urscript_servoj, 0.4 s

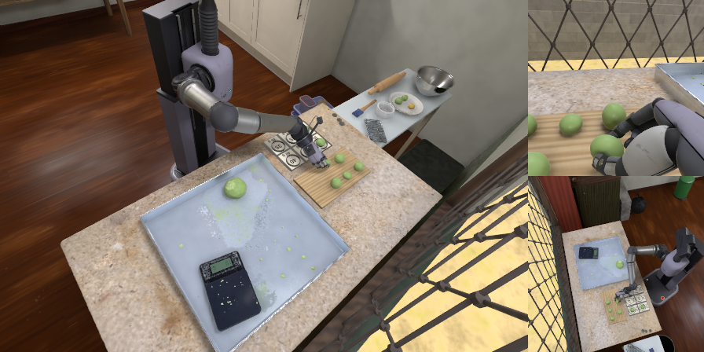R joints 111 28 57 99 41 60 -18, 634 -35 60, 56 46 -69, 63 -78 0, 8, tips 12 24 104, 13 54 106, 5 36 61, -8 34 55. Torso joints 597. Base. Camera 701 -772 863, -24 54 -81, 85 52 10
servoj([1.9358, 0.4921, 0.9907, 1.7350, 0.7227, 1.0517, -0.3199])
rq_move(229)
set_thumb([0.012, 0.024, 0.104])
set_index([0.013, 0.054, 0.106])
set_middle([0.005, 0.036, 0.061])
set_ring([-0.008, 0.034, 0.055])
set_torso([0.597])
set_base([0.000, 0.000, 0.0000])

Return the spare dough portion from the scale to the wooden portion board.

servoj([1.8570, 0.4375, 0.9776, 1.6727, 0.6580, 1.0305, -0.2685])
rq_move(201)
set_thumb([0.012, 0.016, 0.104])
set_index([0.013, 0.062, 0.106])
set_middle([0.005, 0.036, 0.062])
set_ring([-0.008, 0.034, 0.054])
set_base([0.000, 0.000, 0.0001])
